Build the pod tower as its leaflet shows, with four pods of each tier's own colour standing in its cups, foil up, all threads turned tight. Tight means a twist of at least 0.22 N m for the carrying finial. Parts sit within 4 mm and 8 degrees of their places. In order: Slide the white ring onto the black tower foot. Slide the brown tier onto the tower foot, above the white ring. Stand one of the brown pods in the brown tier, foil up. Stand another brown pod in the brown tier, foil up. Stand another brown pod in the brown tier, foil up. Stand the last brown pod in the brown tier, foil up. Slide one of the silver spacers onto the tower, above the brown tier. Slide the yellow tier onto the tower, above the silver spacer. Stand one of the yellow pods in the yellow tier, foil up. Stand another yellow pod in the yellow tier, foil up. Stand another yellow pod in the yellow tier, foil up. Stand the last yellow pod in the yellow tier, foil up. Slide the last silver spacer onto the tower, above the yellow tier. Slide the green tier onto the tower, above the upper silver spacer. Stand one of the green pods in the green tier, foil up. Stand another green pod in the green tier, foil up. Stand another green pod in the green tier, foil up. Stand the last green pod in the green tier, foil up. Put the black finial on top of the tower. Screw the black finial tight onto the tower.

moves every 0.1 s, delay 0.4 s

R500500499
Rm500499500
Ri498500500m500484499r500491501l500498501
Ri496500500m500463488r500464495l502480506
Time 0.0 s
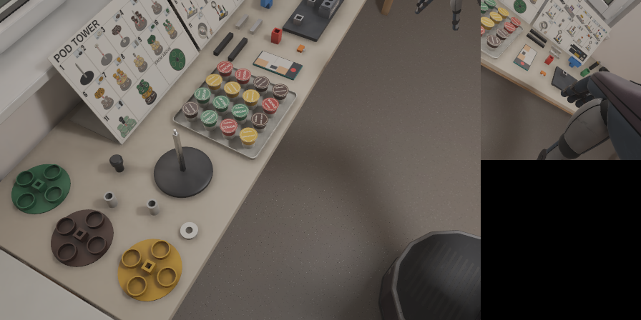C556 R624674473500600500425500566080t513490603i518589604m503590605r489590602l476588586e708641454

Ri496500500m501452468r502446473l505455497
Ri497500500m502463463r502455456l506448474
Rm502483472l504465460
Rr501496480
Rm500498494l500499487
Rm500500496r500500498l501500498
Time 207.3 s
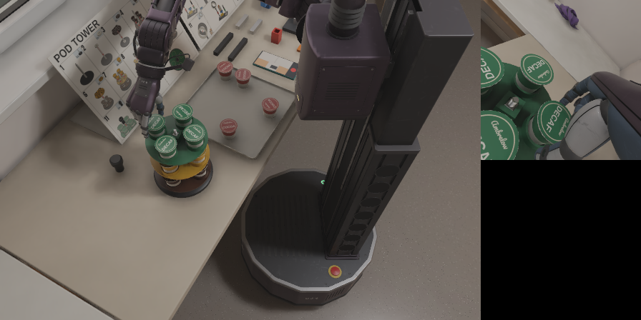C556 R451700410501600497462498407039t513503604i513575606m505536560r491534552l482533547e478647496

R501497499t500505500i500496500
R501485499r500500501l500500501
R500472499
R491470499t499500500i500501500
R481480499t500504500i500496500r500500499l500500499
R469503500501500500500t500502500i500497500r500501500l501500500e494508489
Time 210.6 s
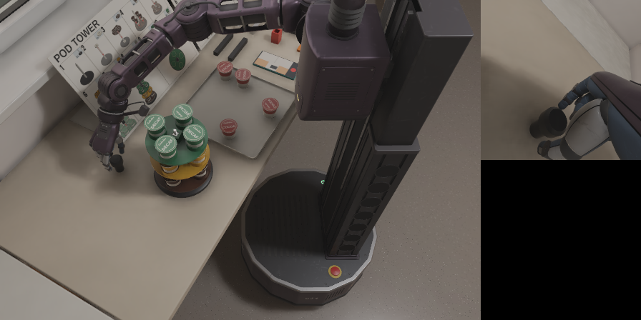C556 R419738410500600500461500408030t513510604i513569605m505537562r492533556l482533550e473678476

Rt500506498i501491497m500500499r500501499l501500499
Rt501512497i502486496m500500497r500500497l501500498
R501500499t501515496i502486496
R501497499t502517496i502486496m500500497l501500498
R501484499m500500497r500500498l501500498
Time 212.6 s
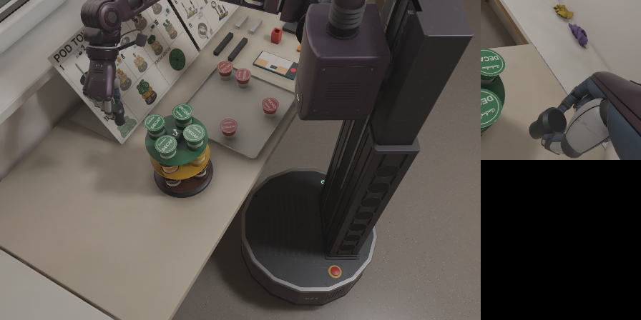C556 R434684409500600500493500400017t513518604i513559605m506538553r492534548l482534543e474649483

R511516498r499501499
R504507499500498499500
hold
hold
hold
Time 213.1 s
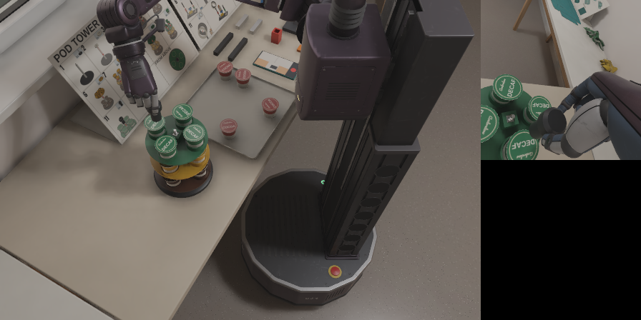C556 R455681407500600500538500407017t513518604i513559605m506538553r492535547l482535543e475647484

R512505498
R523510497501500500500
R523515498e502501509
R514516498
R505512499
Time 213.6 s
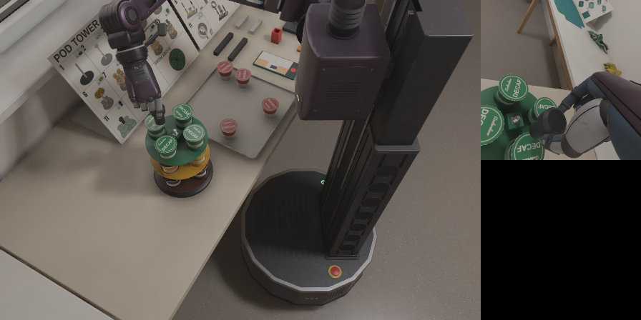C556 R456683407501600500539500408017t513518604i513559605m506538553r491535547l482535542e475649484

R502506499
hold
hold
hold
R502500498
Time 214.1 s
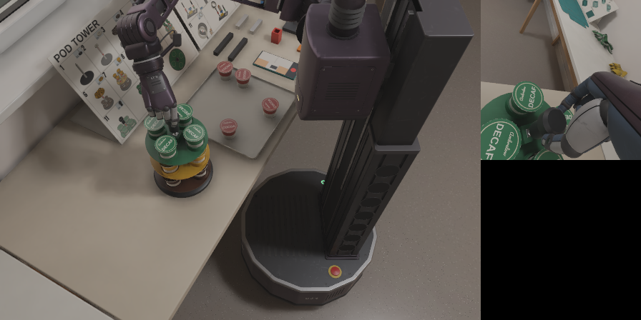C556 R463689406501600501539500408017t513518604i513559605m506538553r491535547l482535542e475650487

R502502498
R502503499
R501504499
R501504499
R501504499
R501504499
R501504499
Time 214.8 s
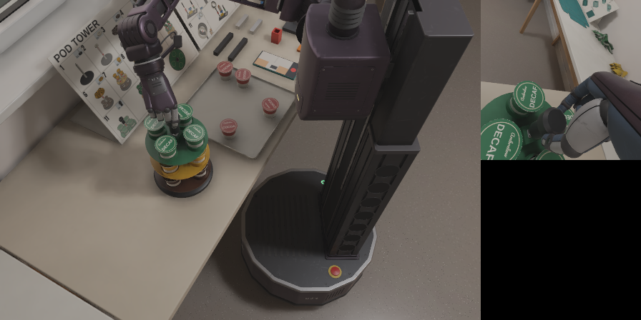C556 R463690406501600501539500408017t513518604i513559605m506538553r491535547l482535542e475651487

hold
hold
hold
Rt501508498i501492498m500500501r500500501l500500501
Rt500496500i500504500m500500502
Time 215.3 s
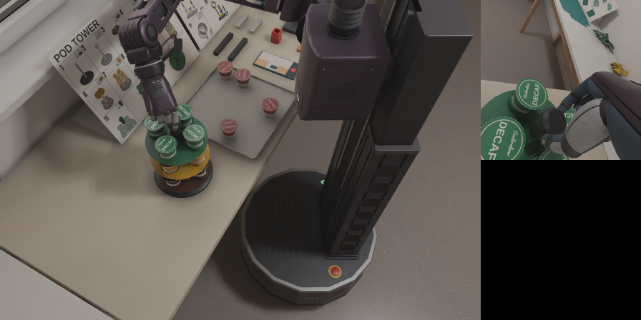C556 R463692406501600501539500408017t513518604i513558605m506538553r491535547l482535542e475652487

Rt498496500i501505500r500499502l500499502
Rt493497500i507503500m500500502r500499502
Rt487502500i512499500m500500502l501499502
Rt485506500i515494500r500500502
Rt489508500i510493500m500500502
Rt498510500i502490499l500500501
Rt507514499i494486497
Rt512516498i491484495m500500501r500500501
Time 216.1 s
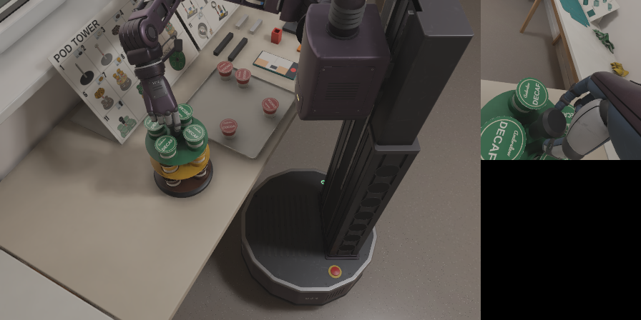C556 R463693406501600501539500408023t507514604i519562605m506538556r491534549l482534545e475652487

Rt513510499i492487496
Rt513510499
Rt513510498i492487495
Rt513511498
Rt513512496i492486494
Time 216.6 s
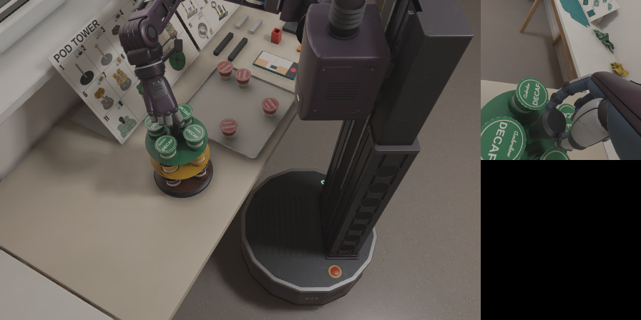C556 R463693406501600501539500408008t499525604i527554605m506538558r491535551l482534546e475652487

Rt513514496l501500501
Rt513515496i494485495
Rt512517495i496485495
Rm500500501
Rt504499499i497502500
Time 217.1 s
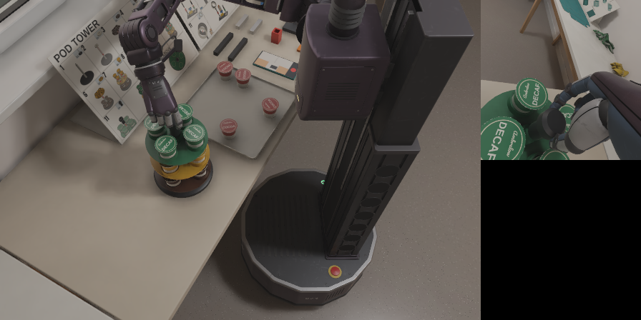C556 R463693406501600501539500408013t504521605i521556605m506538558r492534551l482534546e475652487

Rt503496499i498505500
Rt502496500
Rt497497500i504503500
R501500499t489500500i511500500
Rt483505500i515496500
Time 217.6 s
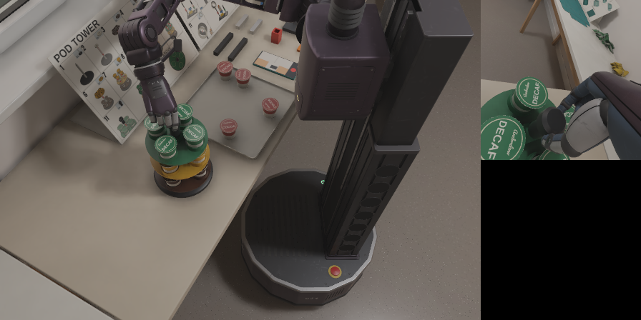C556 R463693406501600501539500408017t513518605i513558605m506538559r492535552l482534547e475652487

Rt484507500i514493500
Rt493510500i506491499
Rt504514500i498487498
Rt511517499i492484496
Rt514511499i492486496
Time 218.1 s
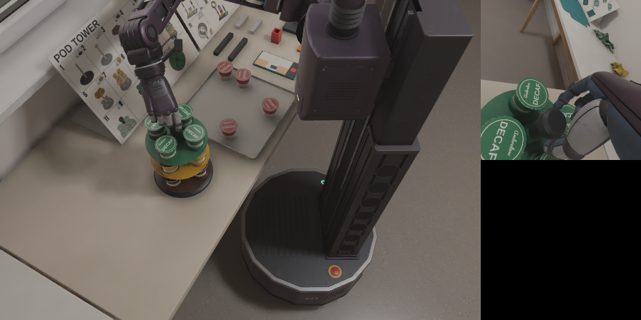C556 R463693406501600501539500408022t504515604i522562605m506538559r492535552l482534547e475652487

Ri492487496
Rt513510498i492487495
Rt513511498i491487495
Rt513512497
Rt514513496i492486494
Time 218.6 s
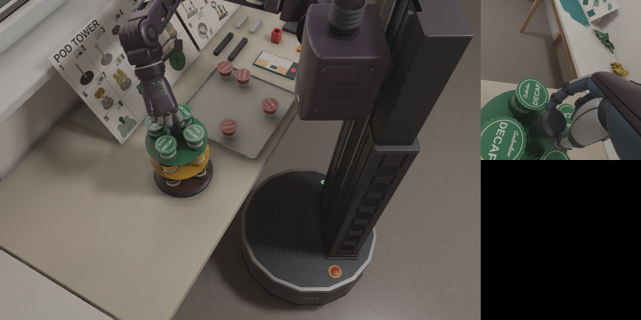C556 R463693406501600501539500408008t499525605i528554605m506538559r492535552l482534547e475652487

Rt513515495i493485494
Rt513516495i494485495
hold
Rt505500500i497501500
Rt503498500i499503500
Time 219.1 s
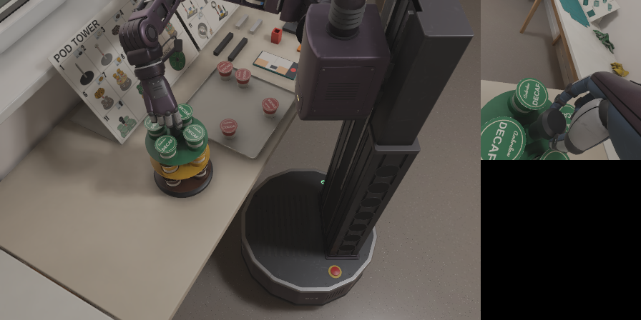C556 R463693406501600501539500408014t505520605i521557605m506538559r492535552l482534547e475652487

Rt502496500i499505500
Rt499497500i502504500
Rt492499500i508501500
Rt485503500i514497500
Rt483507500i515493500
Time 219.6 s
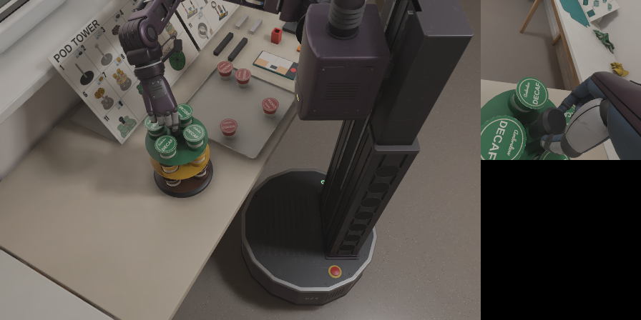C556 R463693406501600501539500408019t513516605i512560605m506538559r492535552l482534547e475652487

Rt489508500i510492500
Rt500512499i501489498
Rt509516499i493485497
Rt512517498i491484495
Rt513510499i492487496
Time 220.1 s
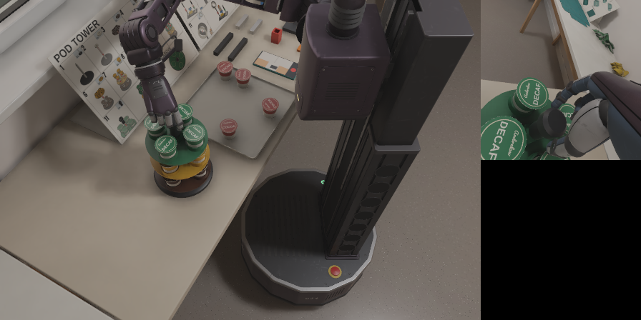C556 R463693406501600501539500408020t501516605i525560605m506538559r492535552l482534547e475652487

Ri492487495
Rt513510498i491487495
Rt513511497
Rt514513496i492486494
Rt514514495i493486494
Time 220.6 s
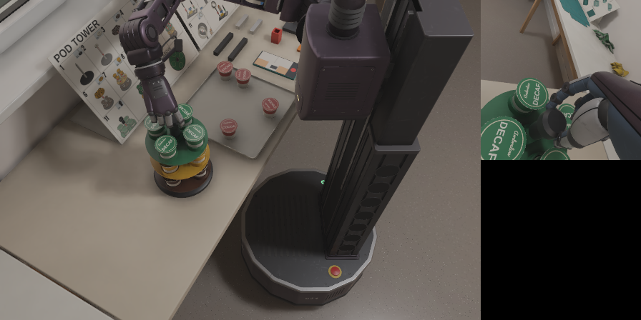C556 R463693406501600501539500408008t499525605i527554605m506538559r492535552l482534547e475652487

Rt513515495i493485494
Rt512517495i496484495
hold
Rt503499500i498502500
Rt502496500i499505500
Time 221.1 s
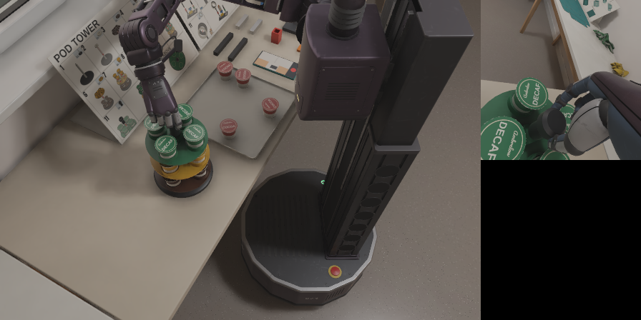C556 R463693406501600501539500408015t506519605i519557605m506538559r492535552l482534547e475652487

Rt500496500
Rt495498500i505503500
Rt488501500i512499500
Rt483506500i516495500
Rt486508500i513492500
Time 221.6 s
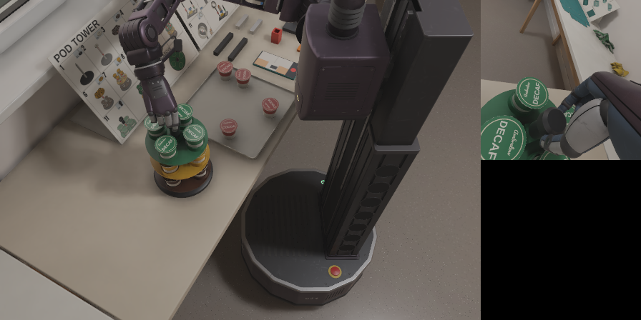C556 R463693406501600501539500408020t514516605i512560605m506538559r492535552l482534547e475652487

R501500499t495510499i504490499
Rt506514499i496487498
Rt511517498i491484495
Rt513510499i492486496
Rt513510499
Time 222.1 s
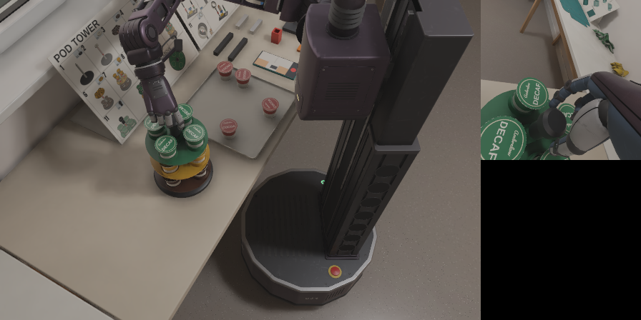C556 R463693406501600501539500408018t498518605i528559605m506538559r492535552l482534547e475652487

Rt513510498i492487495
Rt513511498i491487495
Rt514512496i491487494
Rt514514496i492486494
Rt513515495i493485494
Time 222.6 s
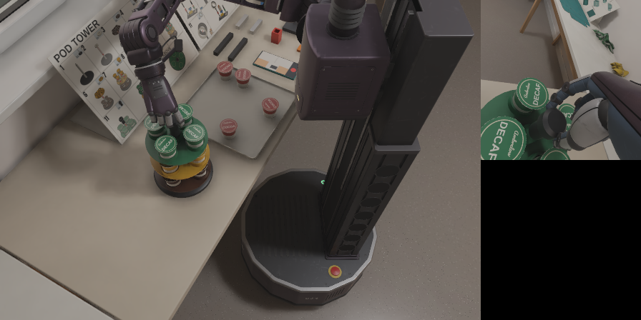C556 R463693406501600501539500408009t500524605i527554605m506538559r492535552l482534547e475652487

Rt512516495i495485495
hold
Rt504500500i497501500
Rt503497500i498504500
Rt502496500i498505500
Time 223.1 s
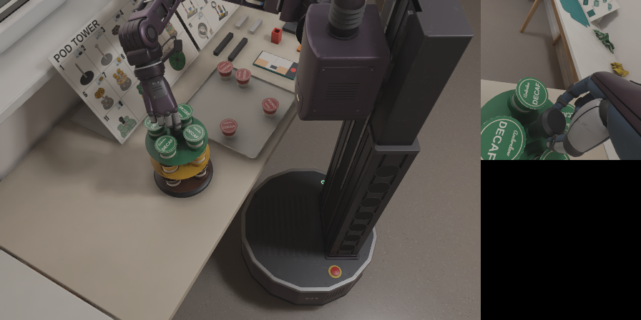C556 R463693406501600501539500408016t508519605i518557605m506538559r492535552l482534547e475652487

Rt498497500i502504500
Rt490500500i509501500
Rt484504500i515496500
Rt484507500i516493500
Rt491509500i508492500
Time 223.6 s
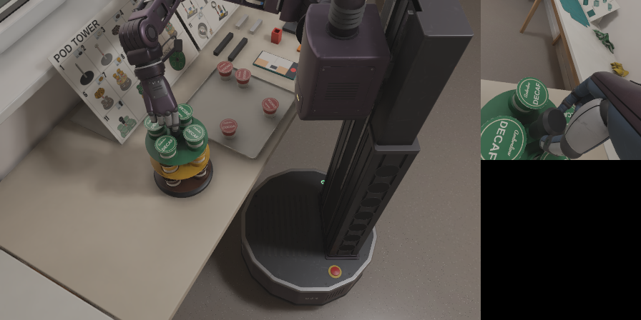C556 R463693406501600501539500408021t514515605i512561605m506538559r492535552l482534547e475652487

Rt502513499i499488498
Rt510517498i492484496
Rt512516498i491484495
Rt513509499i492487496
hold
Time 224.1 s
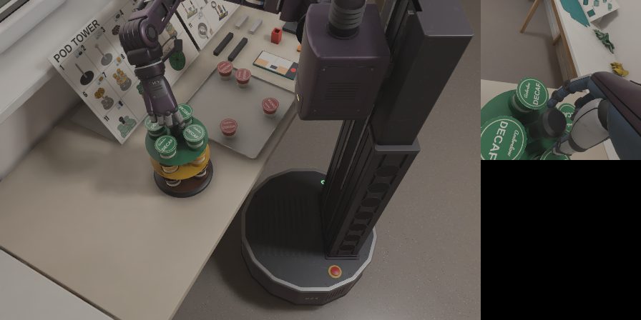C556 R463693406501600501539500408016t496519605i529557605m506538559r492535552l482534547e475652487

Rt513509498i491487495
Rt513510497
Rt514512496i492487494
Ri493486494
Rt513515496
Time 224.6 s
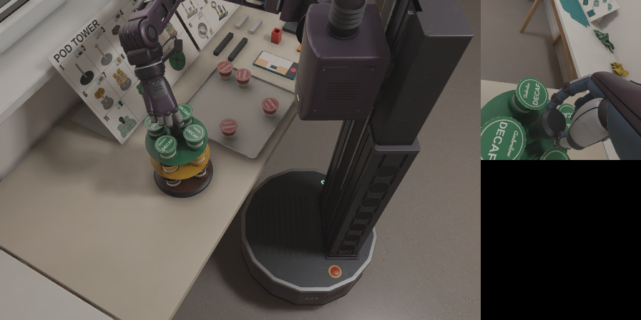C556 R463693406501600501539500408008t501525605i526554605m506538559r492535552l482534547e475652487

Rt511517495i496484495
Rt509518495i499484496
Rt504498499i498503500
Rt503495499i499505500
Rt500495500i500505500
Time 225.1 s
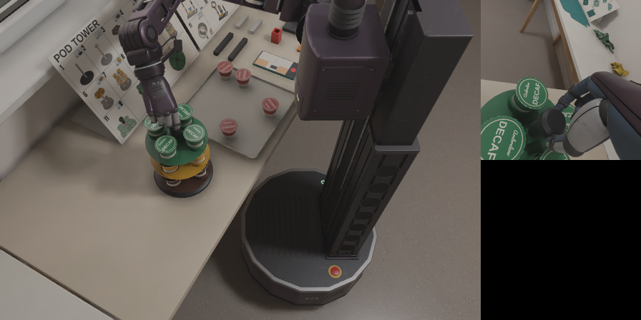C556 R463693406501600501539500408016t509519605i516558605m506538559r492535552l482534547e475652487

Rt493498500i506502500
Rt486502500i513498500
Rt483507500i516494500
Rt488508500i512493500
R501500499t498511500i503490499
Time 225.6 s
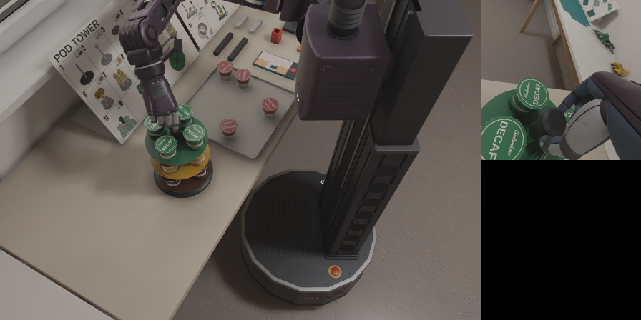C556 R463693406501600501539500408022t514515604i512562605m506538559r492535552l482534547e475652487

Rt507515499i494486497
Rt512517498i491484495
Rt513510500i492486496
Rt513510499i492487496
Rt513510498i492487495
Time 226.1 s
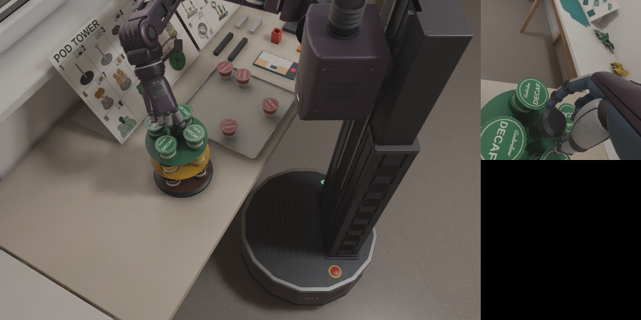C556 R463693406501600501539500408013t497521604i529556605m506538559r492535552l482534547e475652487

Rt513511497i491486494
Rt513512496i492486494
Rt514514496i493486495
Ri494485495
Rt512517495
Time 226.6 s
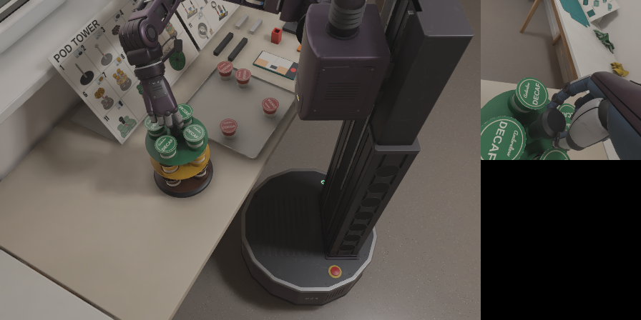C556 R463693406501600501539500408011t501523605i525555606m506538559r492535552l482534547e475652487

Ri497484495
Rt504499499i497501500
Rt502496500i498505500
Rt501496500
Rt496498500i504503500
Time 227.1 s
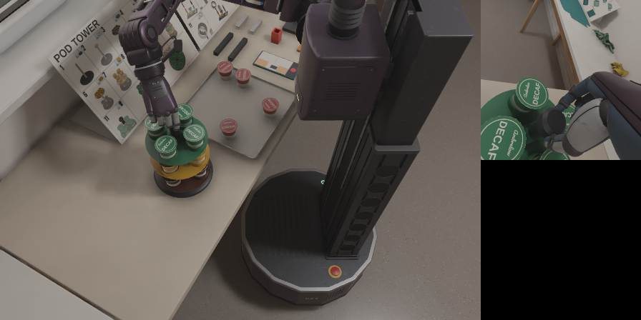C556 R463693406501600501539500408017t510518605i515558605m506538559r492535552l482534547e475652487

Rt489501500i511500500
Rt484505500i516496500
Rt485507500i515493500
Rt493509500i506491499
Rt504513499i497487498
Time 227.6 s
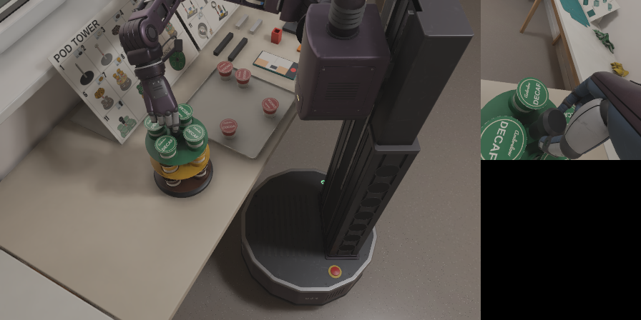C556 R463693406501600501539500408023t514514605i512562605m506538559r492535552l482534547e475652487

Rt511517498i491484495
Rt514511499
hold
Rt513510498i492487495
Rt513511498i491487495
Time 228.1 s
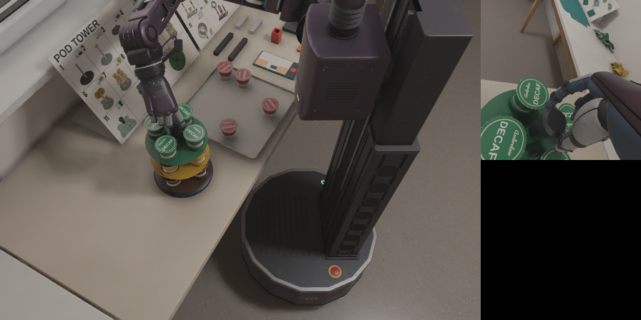C556 R463693406501600501539500408010t498523605i529555605m506538559r492535552l482534547e475652487

Rt513512497
Rt514513496i492486495
Rt513515495i493485494
Rt513516495i494485495
hold
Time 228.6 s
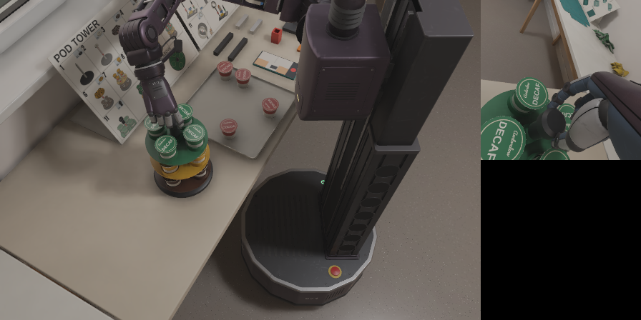C556 R463693406501600501539500408011t502522605i525555605m506538559r492535552l482534547e475652487

Rt505500500i497501500
Rt503498500i498503500
Rt502496500i499505500
Rt499497500i502503500
Rt492499500i508501500
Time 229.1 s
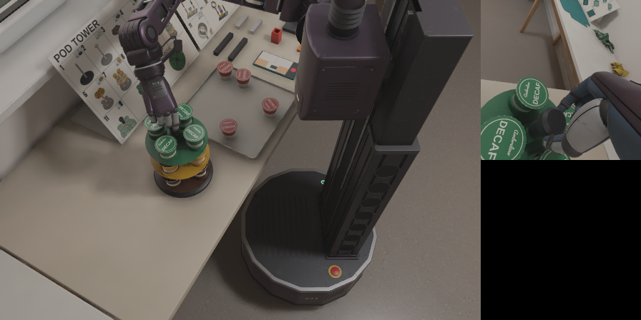C556 R463693406501600501539500408017t512518605i514558605m506538559r492535552l482534547e475652487

Rt485503500i514497500
R501500499t483507500i515494500
Rt489509499i510492499
Rt500512499i501489498
Rt509516499i494485497
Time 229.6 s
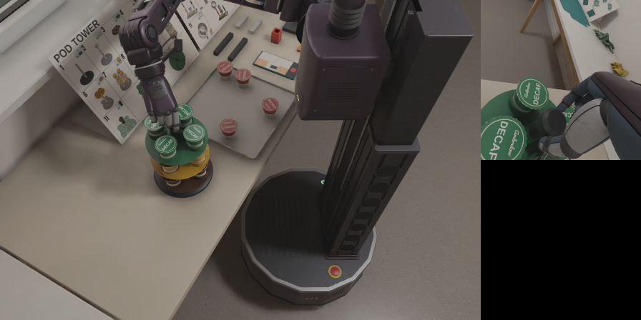C556 R463693406501600501539500408024t512514605i515563605m506538559r492535552l482534547e475652487

Rt512516498i491484495
Rt513510499i492487496
Ri491487496
Rt513510498i491487495
Rt513511497i491487494
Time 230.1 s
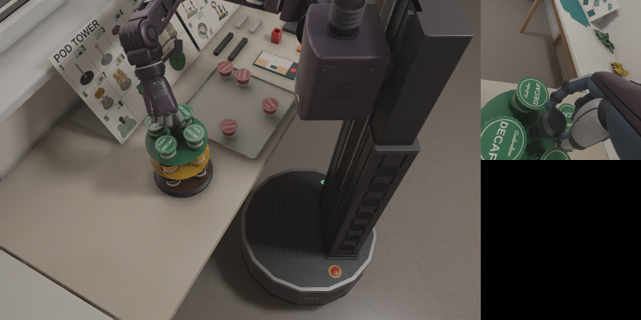C556 R463693406501600501539500408008t499524604i529554605m506538559r492535552l482534547e475652487

Rt514513496i492486494
Rt514514496i493486495
Rt513516495i494485495
Rt511517495i495484495
Rt509518495i497484495
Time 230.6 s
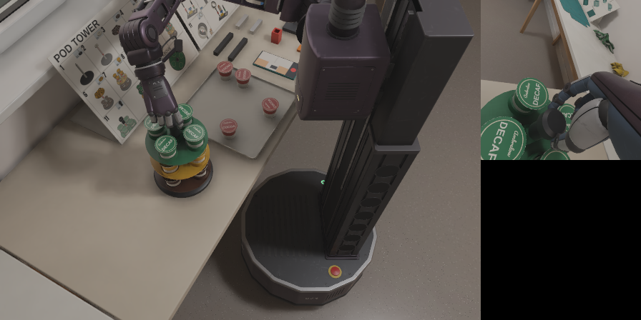C556 R463693406501600501539500408013t502521605i524555605m506538559r492535552l482534547e475652487

Rt503499500i497502500
Rt501496499i499505500
Ri500505500
Rt495498500i505503500
Rt488501500i512499500
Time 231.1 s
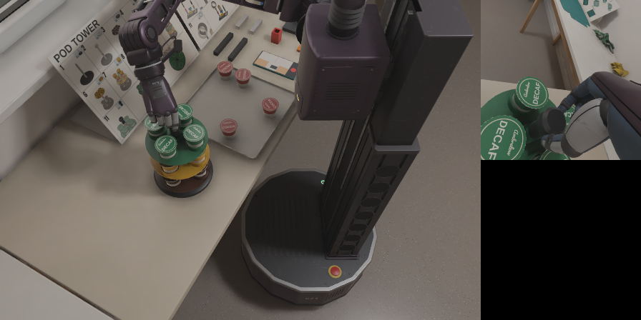C556 R463693406501600501539500408017t513518605i512558605m506538559r492535552l482534547e475652487

Rt483505500i516495500
Rt486508500i513493500
Rt495510500i505491499
Rt505514500i496487498
Rt511517498i491484495
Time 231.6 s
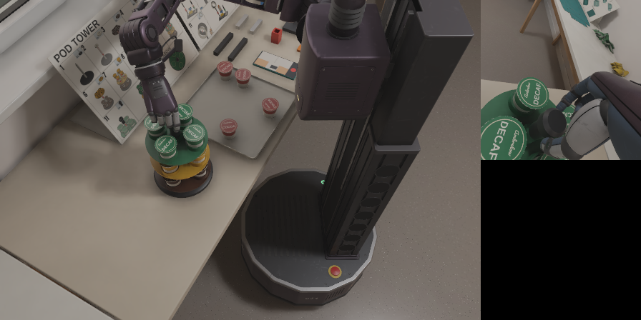C556 R463693406501600501539500408023t509514604i517562605m506538559r492535552l482534547e475652487

Rt513511499
Rt513510499i492487496
Ri492487495
Rt513511498
Rt513512496i492486494
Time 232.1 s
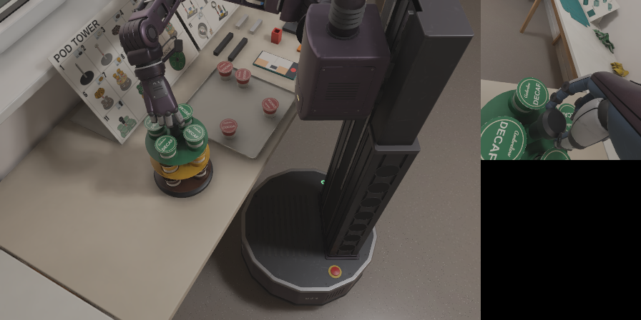C556 R463693406501600501539500408008t499525604i528554605m506538559r492535552l482534547e475652487

Rt514513496
Rt513515495i493485494
Rt512516495i495485495
hold
Rt504500499i497501500
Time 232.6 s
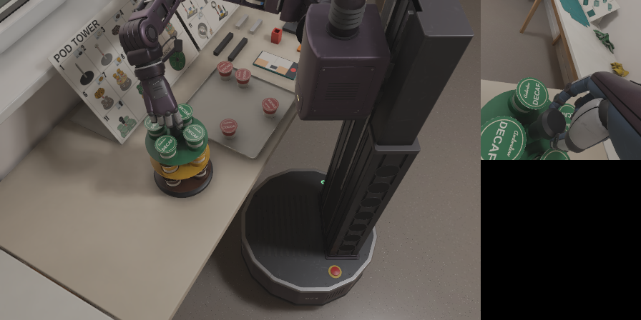C556 R463693406501600501539500408013t503521605i522556605m506538559r492535552l482534547e475652487

Rt502497500i499504501
Rt501496500i499505500
Rt498497500i503504500
Rt490500500i509501500
Rt484504500i515496500
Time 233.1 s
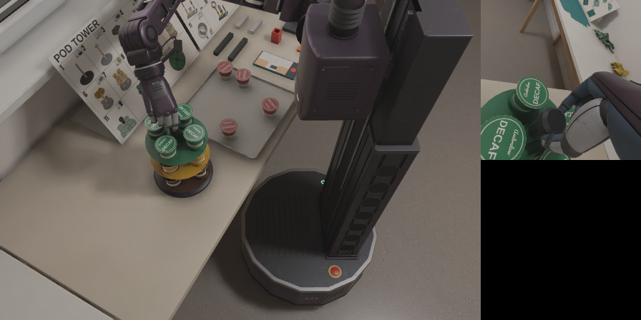C556 R463693406501600501539500408017t513518604i512558605m506538559r492535552l482534547e475652487

Rt484507500i515493500
Rt492509500i509492499
Rt502512500i499489498
Rt510516499i492485496
Rt512516498i491484495
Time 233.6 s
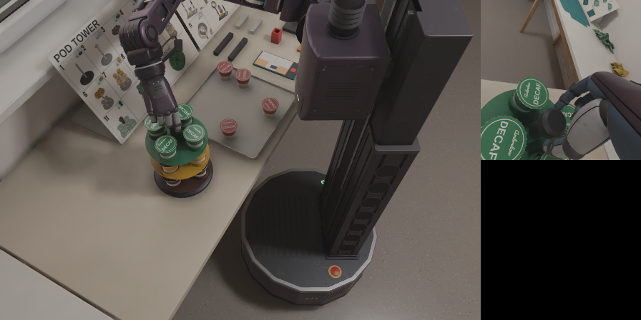C556 R463693406501600501539500408022t505515605i520562605m506538559r492535552l482534547e475652487

Rt513510499i492487496
hold
Rt514510498i492487495
Rt513512497i492486495
Rt514513496i492486495
